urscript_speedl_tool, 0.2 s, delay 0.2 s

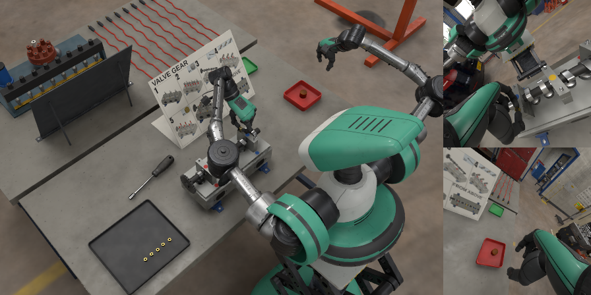R 363 1155 1270, 0 100 0, -43 0 90, 23, tips 15 21 125, 15 73 125, 6 44 74, -10 40 66, -21 39 59. L 50 1251 1033, 2 100 0, -78 1 63, 2, tips 18 -34 106, 20 -57 109, 7 -45 63, -10 -43 56, -22 -41 51. Base. Camera 1404, -1 80 61, 100 2 0

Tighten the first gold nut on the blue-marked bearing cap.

speedl(in_tool([0.000, 0.000, 0.000, 0.00, 0.00, 0.00]), a=5) # right
rq_move(195) # right
set_thumb([0.000, 0.000, 0.000]) # right
set_index([0.000, 0.000, 0.000]) # right
set_middle([0.000, 0.000, 0.000]) # right
set_ring([0.000, 0.000, 0.000]) # right
set_little([0.000, 0.000, 0.000]) # right
speedl(in_tool([-0.001, 0.007, -0.002, -0.01, 0.00, -2.08]), a=5) # left
rq_move(230) # left
set_thumb([-0.005, 0.000, -0.001]) # left
set_index([-0.008, -0.019, -0.002]) # left
set_middle([0.000, 0.004, 0.025]) # left
set_ring([0.001, 0.006, 0.022]) # left
set_little([-0.001, 0.008, 0.017]) # left
set_base([0.000, 0.000, 0.00])
